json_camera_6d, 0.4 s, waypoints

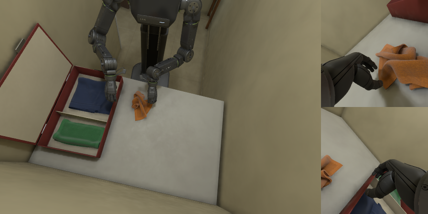R -280 -64 985, -10 51 86, 6 86 -50, 40, tips 13 13 104, 17 66 106, 3 66 105, -11 66 103, -23 67 92. L -76 -56 1127, -10 43 90, 0 -90 43, 33, tips 12 -17 105, 18 -62 105, 3 -63 105, -11 -63 102, -23 -65 91. Base. Camera 1097, 10 -35 -93
{"right": {"position": [-0.280, -0.064, 0.985], "rotation": [0.993, -0.005, 0.118, 0.064, 0.862, -0.504], "gripper": 0.040, "thumb": [0.013, 0.013, 0.104], "index": [0.017, 0.066, 0.106], "middle": [0.003, 0.066, 0.105], "ring": [-0.011, 0.066, 0.103], "little": [-0.023, 0.067, 0.092]}, "left": {"position": [-0.076, -0.056, 1.127], "rotation": [-0.995, -0.048, -0.090, 0.004, -0.903, 0.429], "gripper": 0.033, "thumb": [0.012, -0.017, 0.105], "index": [0.018, -0.062, 0.105], "middle": [0.003, -0.063, 0.105], "ring": [-0.011, -0.063, 0.102], "little": [-0.023, -0.065, 0.091]}, "base": [0.000, 0.000, 0.000]}

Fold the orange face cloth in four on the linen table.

{"right": {"position": [-0.280, -0.064, 0.985], "rotation": [0.993, -0.005, 0.118, 0.064, 0.862, -0.504], "gripper": 0.040, "thumb": [0.013, 0.013, 0.105], "index": [0.017, 0.066, 0.106], "middle": [0.003, 0.066, 0.105], "ring": [-0.011, 0.066, 0.103], "little": [-0.023, 0.067, 0.092]}, "left": {"position": [-0.080, -0.046, 1.143], "rotation": [-0.995, -0.029, -0.097, -0.012, -0.920, 0.392], "gripper": 0.033, "thumb": [0.012, -0.016, 0.105], "index": [0.018, -0.062, 0.106], "middle": [0.003, -0.063, 0.105], "ring": [-0.011, -0.063, 0.102], "little": [-0.023, -0.065, 0.091]}, "base": [0.000, 0.000, 0.000]}
